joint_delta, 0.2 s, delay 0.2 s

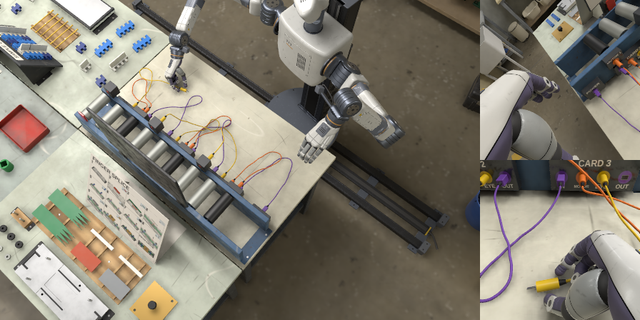R joints 94 80 -111 104 -73 25 -153, 546 -326 15, 4 61 -79, 100 -7 -1, 15, tips 15 25 125, 16 67 125, 6 43 70, -10 40 63, -22 40 57. L joints 129 66 -72 91 91 -110 26, 450 399 417, 0 0 -100, -100 0 0, 96, tips 15 12 123, 21 -106 124, 4 -106 125, -13 -107 122, -28 -104 102. Torso joints 574. Base. Camera 1033 758 1880, -22 -31 -93, -76 65 -3

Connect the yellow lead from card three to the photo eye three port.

R451481559457629550329499t499500500i500500500m500500500r500500499l501500500 L500499500498500499499500 B500500500
